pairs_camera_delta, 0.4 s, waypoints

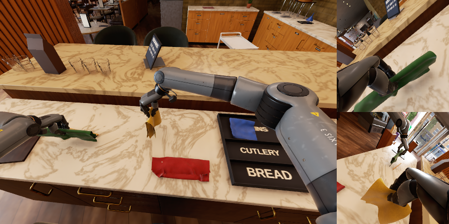R -89 11 651, -1 70 71, -100 2 -4, 0, tips 17 36 124, 24 51 125, 6 53 125, -13 48 121. L -506 93 656, -1 67 74, -9 74 -67, 0, tips 17 -36 123, 24 -52 125, 6 -51 123, -13 -51 121. Base. Head 6 46. Camera 644, 0 -70 -72

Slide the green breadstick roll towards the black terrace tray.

R: position x=+0 y=+0 z=+0 thumb thumb_x=+4 thumb_y=+32 thumb_z=-14 index index_x=-2 index_y=-19 index_z=-9 middle middle_x=+0 middle_y=-11 middle_z=-6 ring ring_x=+0 ring_y=+0 ring_z=+0 | L: position x=-2 y=+14 z=-16 rotation rx=-0.1 ry=+0.0 rz=+0.0 thumb thumb_x=+2 thumb_y=-16 thumb_z=-6 index index_x=-1 index_y=+12 index_z=-5 middle middle_x=+0 middle_y=+3 middle_z=-1 ring ring_x=+0 ring_y=+2 ring_z=-1 | base forward=+0 left=+0 turn_left=+0.0
